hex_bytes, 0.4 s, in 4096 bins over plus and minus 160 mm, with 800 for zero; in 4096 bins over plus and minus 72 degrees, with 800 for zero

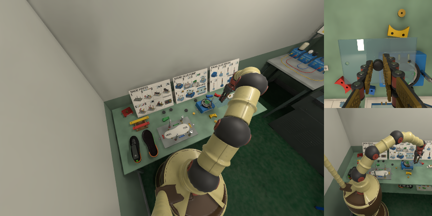R 579 819 638, 2 100 -1, -92 1 -39, 20. Base. Camera 1014, 0 83 55, 100 0 0

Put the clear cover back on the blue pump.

50BAFD7DA8007F27F3E3D800800800
